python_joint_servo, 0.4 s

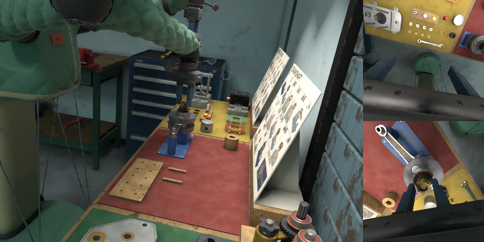R joints 105 37 -109 116 -84 75 16, 678 -71 152, 1 1 -100, -87 49 0, 35. L joints 108 55 -87 120 -73 100 -113, 634 226 362, 0 0 -100, 0 -100 0, 110. Torso joints 689. Base. Camera 847 -1135 475, -15 93 -35, 97 20 11
right.servo_j([1.835, 0.638, -1.902, 2.018, -1.465, 1.315, 0.272])
right.gripper.move(0.035)
left.servo_j([1.877, 0.952, -1.519, 2.090, -1.271, 1.739, -1.973])
left.gripper.move(0.110)
torso.move(0.689)
base.move(0.000, 0.000, 0.000)

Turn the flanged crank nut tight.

right.servo_j([1.807, 0.646, -1.867, 2.015, -1.470, 1.341, -0.651])
